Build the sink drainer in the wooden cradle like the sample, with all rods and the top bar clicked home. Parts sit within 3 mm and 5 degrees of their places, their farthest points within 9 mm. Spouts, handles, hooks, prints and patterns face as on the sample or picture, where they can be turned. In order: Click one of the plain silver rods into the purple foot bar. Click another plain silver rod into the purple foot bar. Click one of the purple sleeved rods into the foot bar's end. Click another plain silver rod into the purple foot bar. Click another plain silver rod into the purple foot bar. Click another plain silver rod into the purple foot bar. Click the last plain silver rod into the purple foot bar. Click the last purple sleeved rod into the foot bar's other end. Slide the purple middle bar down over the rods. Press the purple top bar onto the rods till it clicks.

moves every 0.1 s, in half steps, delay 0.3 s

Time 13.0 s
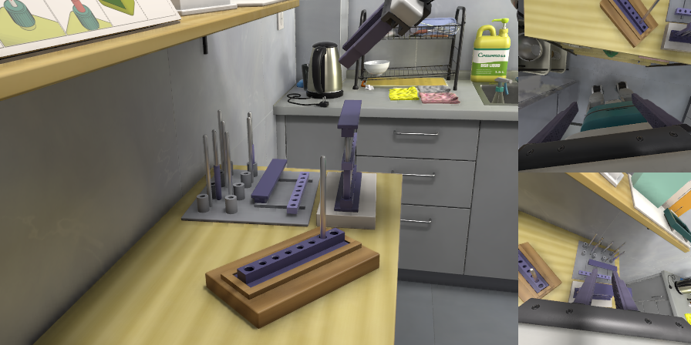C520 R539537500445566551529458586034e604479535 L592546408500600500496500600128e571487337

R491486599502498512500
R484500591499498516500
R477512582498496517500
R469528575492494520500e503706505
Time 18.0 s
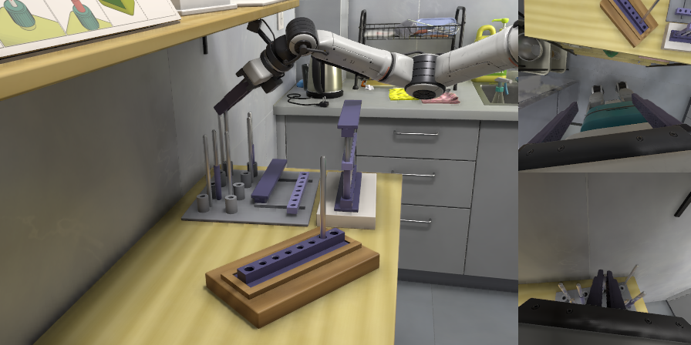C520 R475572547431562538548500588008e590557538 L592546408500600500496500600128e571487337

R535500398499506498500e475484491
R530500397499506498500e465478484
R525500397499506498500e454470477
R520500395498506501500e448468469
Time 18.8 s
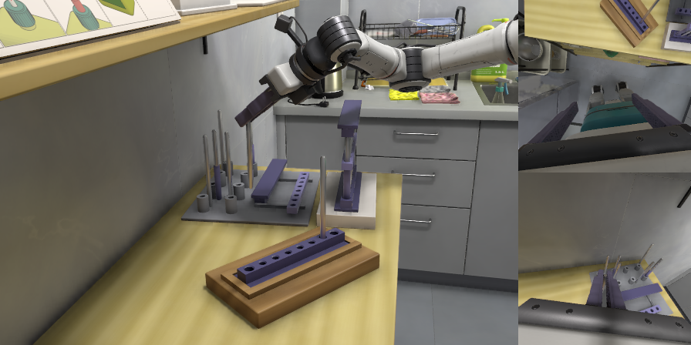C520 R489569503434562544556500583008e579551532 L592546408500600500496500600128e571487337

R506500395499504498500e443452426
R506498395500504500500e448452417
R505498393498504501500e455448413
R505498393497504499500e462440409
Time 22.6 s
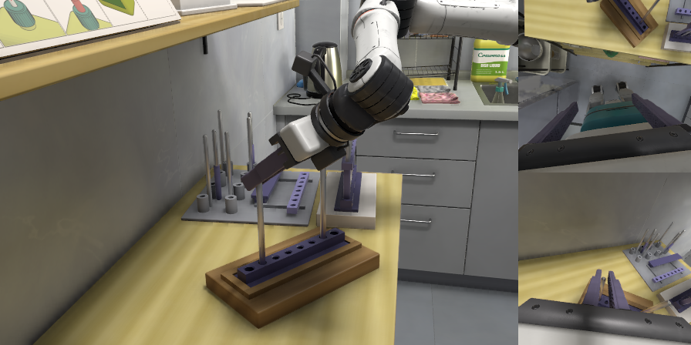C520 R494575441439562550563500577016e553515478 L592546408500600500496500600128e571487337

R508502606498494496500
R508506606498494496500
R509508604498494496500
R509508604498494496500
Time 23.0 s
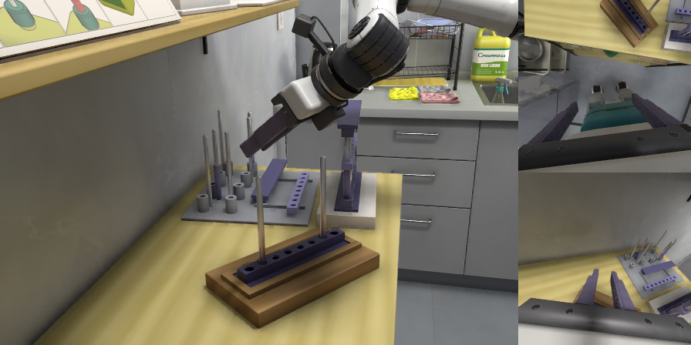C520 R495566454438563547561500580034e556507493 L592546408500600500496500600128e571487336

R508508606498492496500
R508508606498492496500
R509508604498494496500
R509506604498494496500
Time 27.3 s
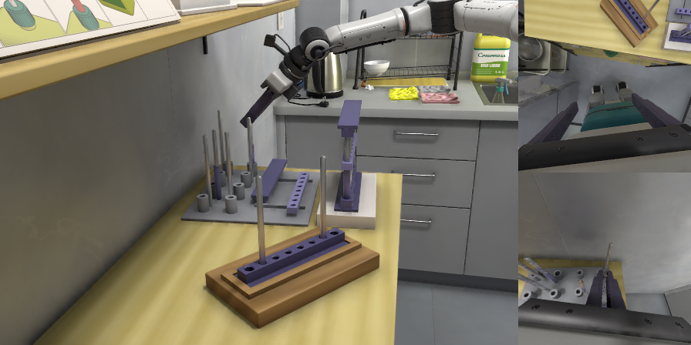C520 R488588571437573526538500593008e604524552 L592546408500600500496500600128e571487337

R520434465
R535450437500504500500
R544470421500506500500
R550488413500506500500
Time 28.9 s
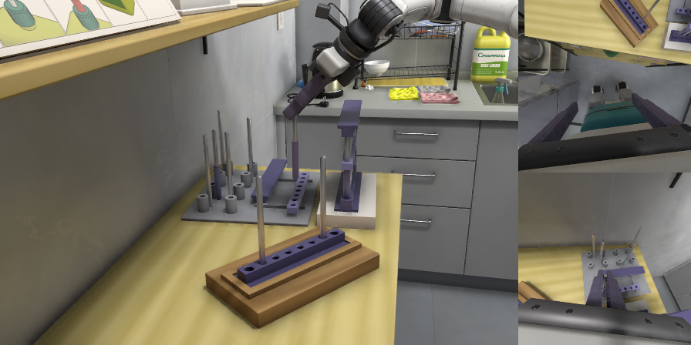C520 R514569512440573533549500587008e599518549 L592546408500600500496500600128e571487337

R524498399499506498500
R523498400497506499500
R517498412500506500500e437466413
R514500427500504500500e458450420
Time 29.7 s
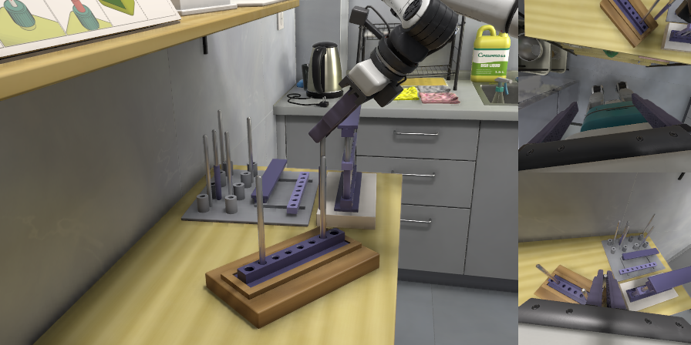C520 R523569470443573539556500583008e567503518 L592546408500600500496500600128e571487337

hold
hold
R508516494
R517530489e489502479
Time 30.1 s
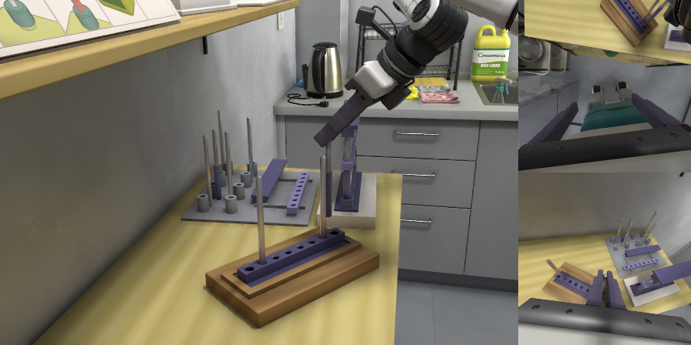C520 R524569466444573539557500582008e565500512 L592546408500600500496500600128e571487337

R513534491e492492477
R504530495e494496485
R500530500500500500500e493508490
R498532501
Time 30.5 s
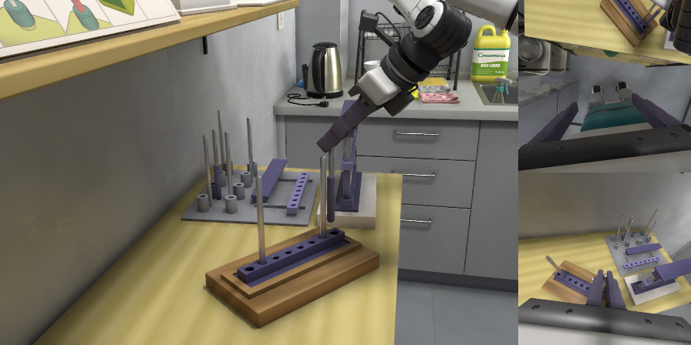C520 R526572465444573539557500582008e564500510 L592546408500600500496500600128e571487337

R500536500
R500536500
R502524499
hold
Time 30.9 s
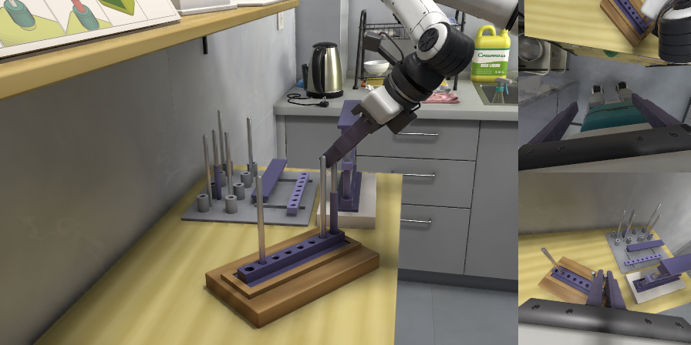C520 R527579464444573539557500582008e562501508 L592546408500600500496500600128e571487337

hold
hold
R499512503
R499504503498500496510
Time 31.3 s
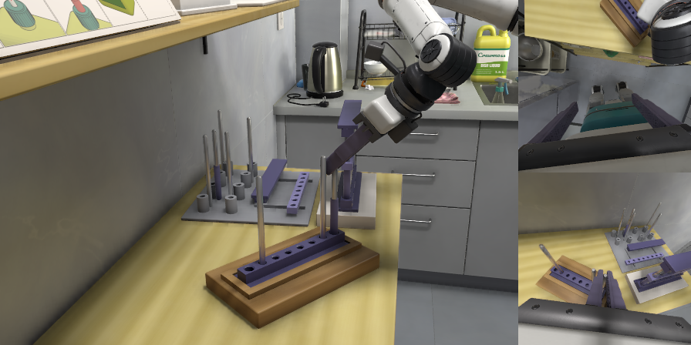C520 R527581464443572540557500582008e561503507 L593546408500600500496500600128e571487337

R498502501498500496506
R500502500
hold
R500496500 L500500500
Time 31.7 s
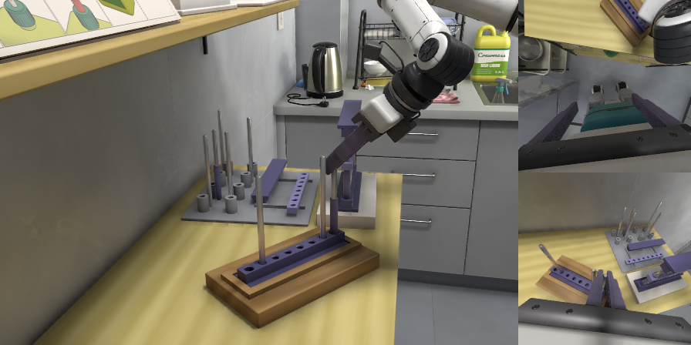C520 R527581464444573539557500582008e561503507 L592546408500600500496500600128e571487337

R500476500
R499456503
R495442512500498500500
R488440524500498500520
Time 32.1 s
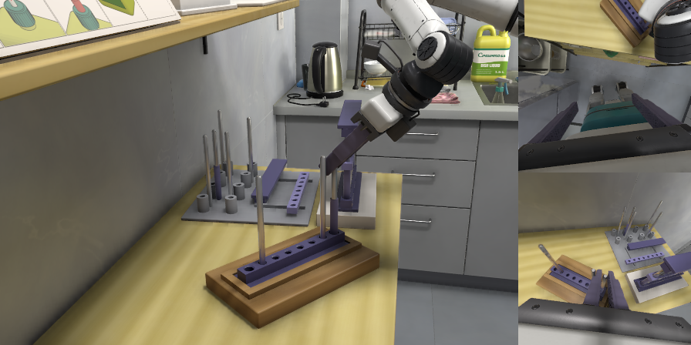C520 R527580464444573539557500582014e562503507 L592546408500600500496500600128e571487337

R473464552501496502500
R459496578501494502500
R454516589501492502500
R454518589502492504500
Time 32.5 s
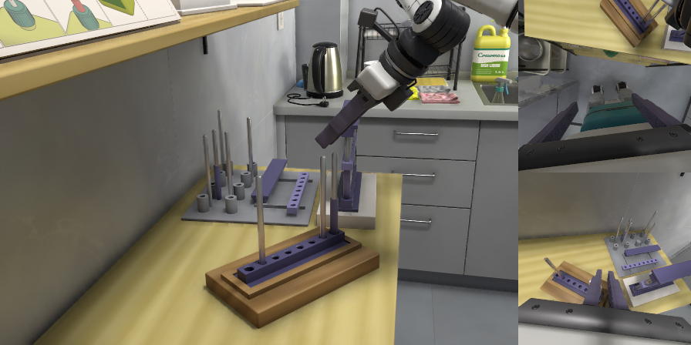C520 R524568468443573538556500583016e566497513 L592546408500600500496500600128e571487337

R458516587504494503500e551526564
R458514587504496503500e552524556
R457512590503498505500e551526550
R458512592503500505500
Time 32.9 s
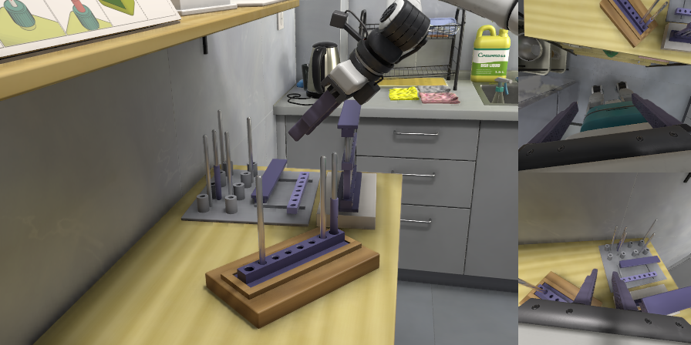C520 R515571487440572535551500586034e577502530 L592546408500600500496500600128e571487337

R459506594504502507500
R461504595504502507500
R463502594504504507500e537536528
R464502595505506509500
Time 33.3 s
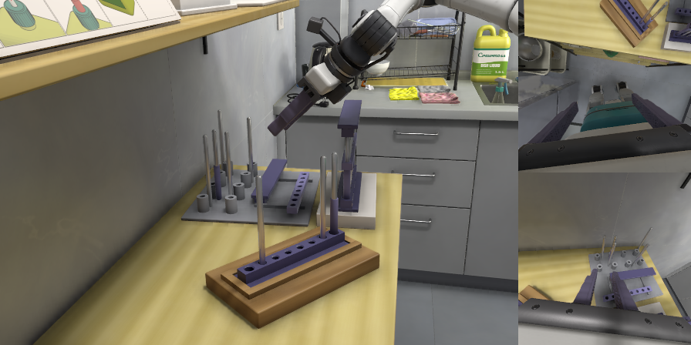C520 R505574507438569536550500586034e588508541 L592546408500600500496500600128e571487337

R462500596505506509500
R462496596506506508500
R465496597506508508500
R465496597506508511500
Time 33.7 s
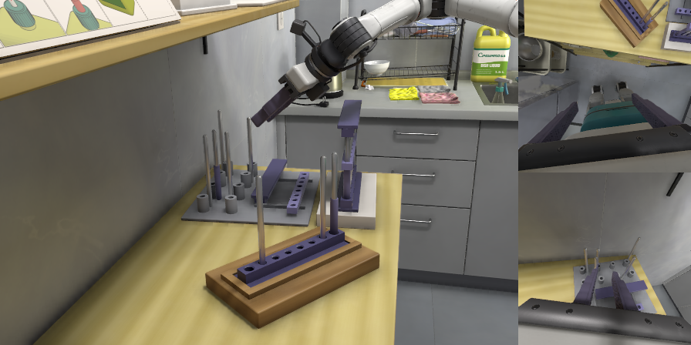C520 R497574528435565540553500585034e596515548 L592546408500600500496500600128e571487337

R464496595506508511500
R464496595506508508500e495502498
R460496593506508508500e486498494
R458500589506508508500e479500490
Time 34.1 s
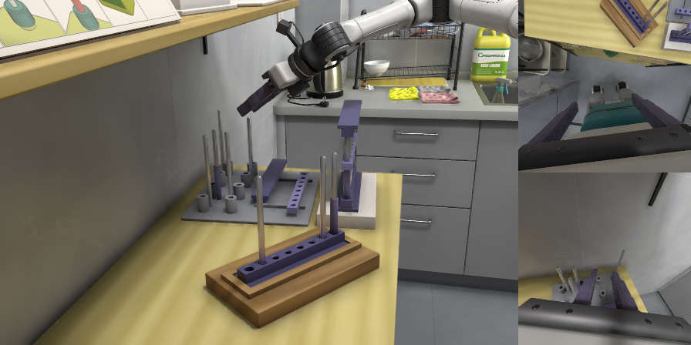C520 R489573549434559547558500582034e600518550 L592546408500600500496500600128e571487337

R459504578504506507500e473500487
R462506561503504505500
R467506540
R476506524
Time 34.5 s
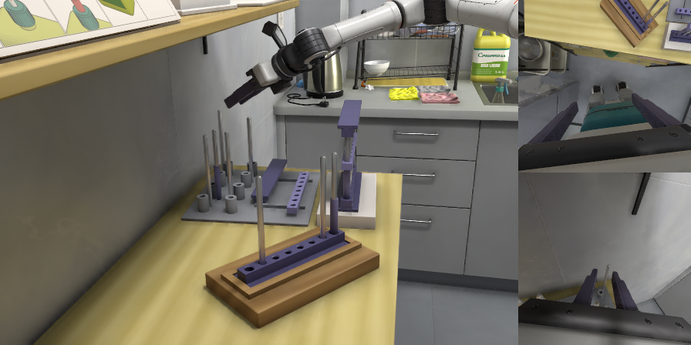C520 R480573570434553553562500578034e597519549 L592546408500600500496500600128e571487337

R487504509
hold
hold
hold
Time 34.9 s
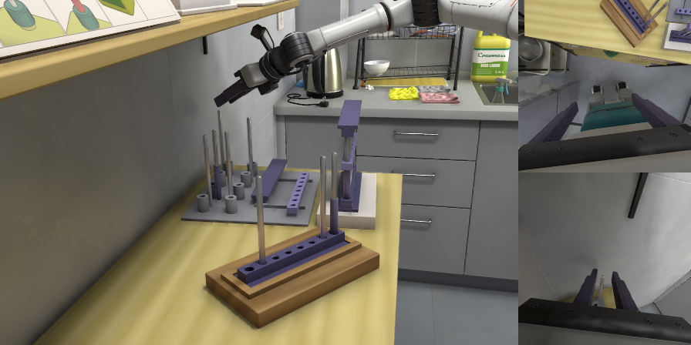C520 R474575578434552554563500577034e592519546 L592546408500600500496500600128e571487337

hold
R493516504500500500490
R484534508
R478548514
R476548515
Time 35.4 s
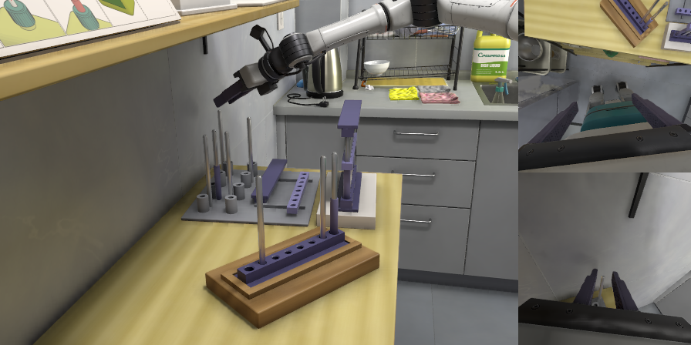C520 R474575578433551554563500577034e591519545 L592546408500600500496500600128e571487337

R481538512
R488524508
R495510503
R498502501
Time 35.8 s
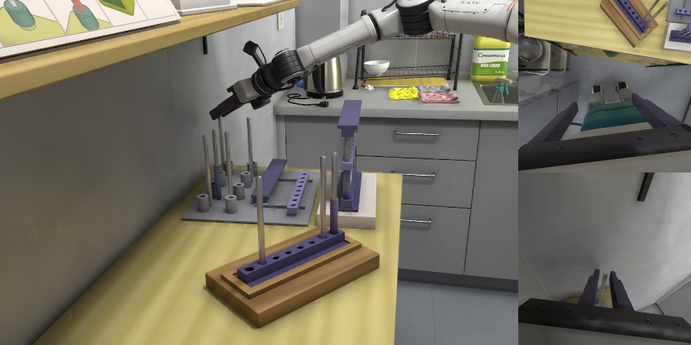C520 R469585581434552554563500578024e585522542 L592546408500600500496500600128e571487337

hold
R500500500500500500475
hold
hold
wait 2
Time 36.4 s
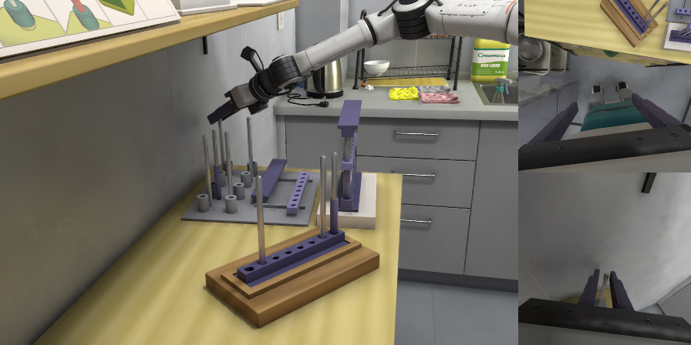C520 R468587581433551554563500578024e583524540 L592546408500600500496500600128e571487337

hold
R500492500
R501476502
R501454497
R503436489e515484512
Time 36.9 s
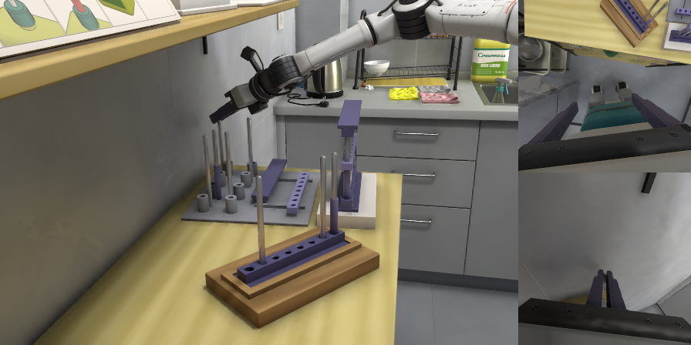C520 R468587581433551554563500578008e583524540 L592546408500600500496500600128e571487337

R510436468
R520450435
R525466410
R530482401
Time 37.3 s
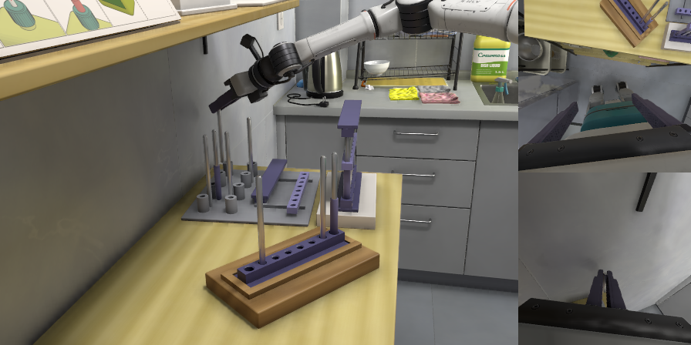C520 R468578580433551554563500578008e585521542 L592546408500600500496500600128e571487337

R530492397
R530498397
R528498398
R527500396e475486482
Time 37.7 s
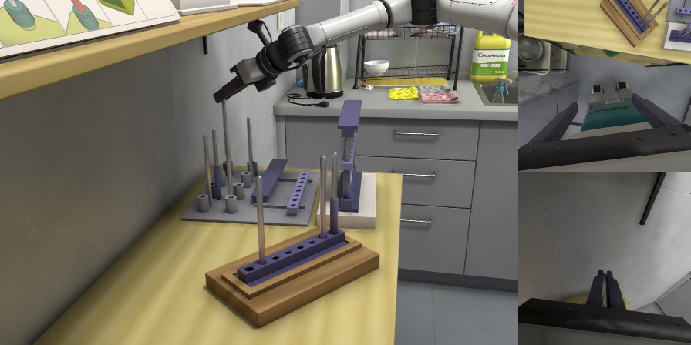C520 R474570563433551554563500578008e590518545 L592546408500600500496500600128e571487337

R526500394
R524500395
R524502395
R523502396
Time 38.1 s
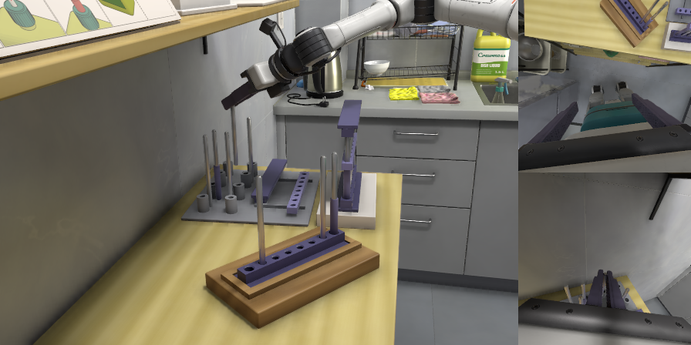C520 R480569541433551554563500578008e587516543 L592546408500600500496500600128e571487337

R522500394e449484450
R520500395e446478440
R520498395e449480436
R520498395
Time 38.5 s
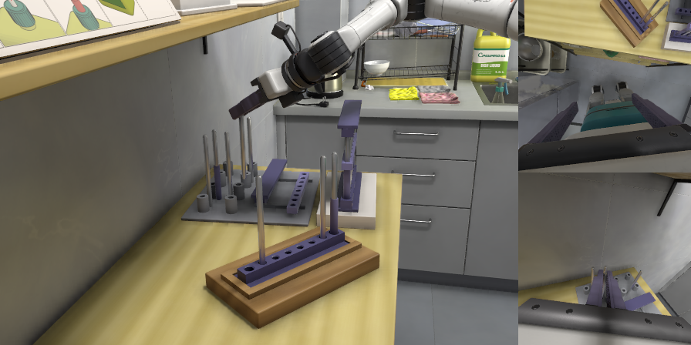C520 R485569518433551554563500578008e579514536 L592546408500600500496500600128e571487337

R520498395
R520498395
R520500395
R520498395e464492408
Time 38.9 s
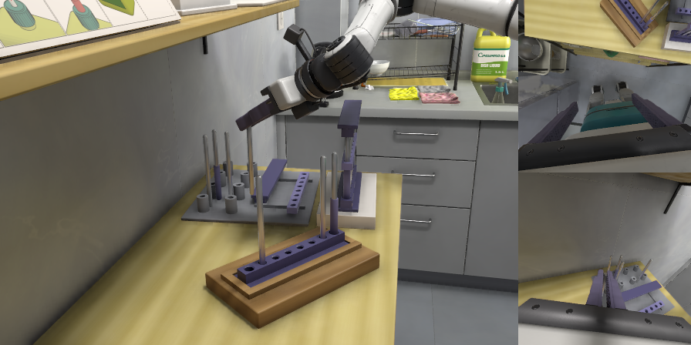C520 R490568495433551554563500578008e567511522 L592546408500600500496500600128e571487337

R520498395e472478402
R521498397e480472396
R518498405e490468399
R514498418e498476413
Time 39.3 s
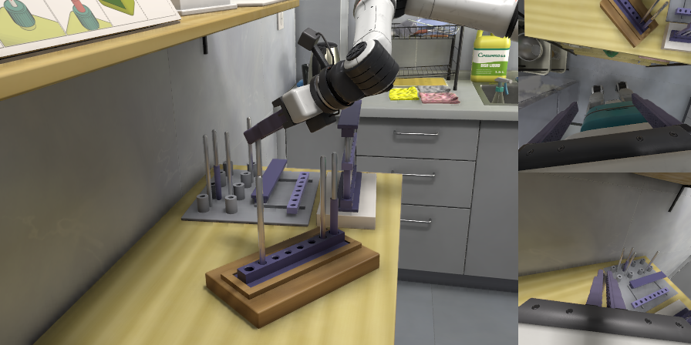C520 R494568472434551554563500577008e558510504 L592546408500600500496500600128e571487337

R512498435e503480431
R508500455e504484451
R505498475
R502500490
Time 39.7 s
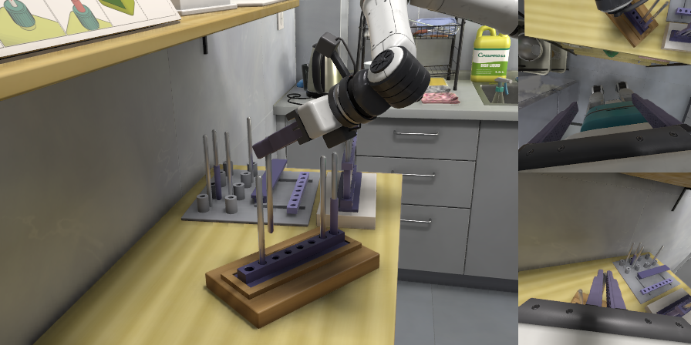C520 R498568451434551555563500577008e556504483 L592546408500600500496500600128e571487337

hold
hold
hold
R499514503
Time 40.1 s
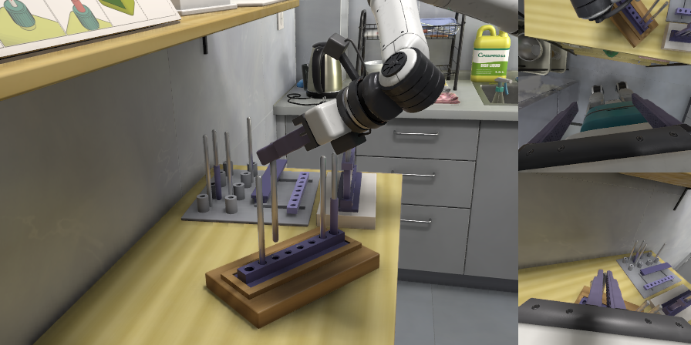C520 R500568444433551554563500577008e556502476 L592546408500600500496500600128e571487337

R499530503502500499500
R498534501
R498528501
R500530500
R500534500
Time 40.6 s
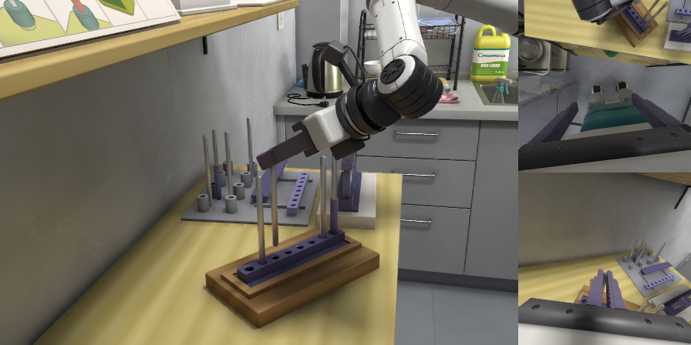C520 R500571445434551554563500577008e555504475 L592546408500600500496500600128e571487337

R500536500
R500536500
R500526500
hold
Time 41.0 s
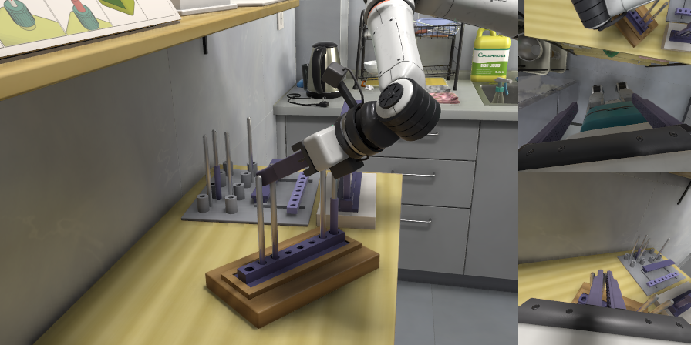C520 R499578445433551554563500578008e554508474 L592546408500600500496500600128e571487337

hold
hold
R501514502
R499504503498500496510
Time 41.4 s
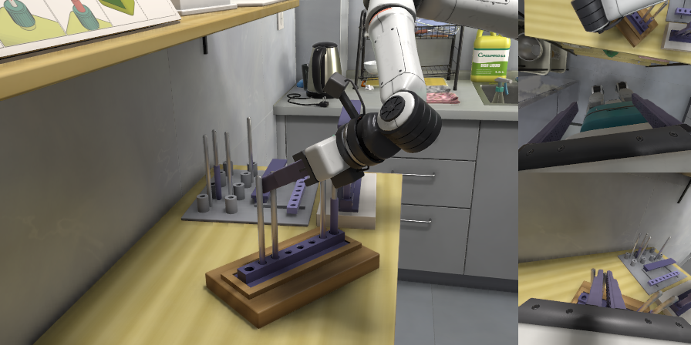C520 R499579444433550555563500577008e554509473 L593546408500600500496500600128e571487337

R499502503498500496508
R501502502
hold
R500496500
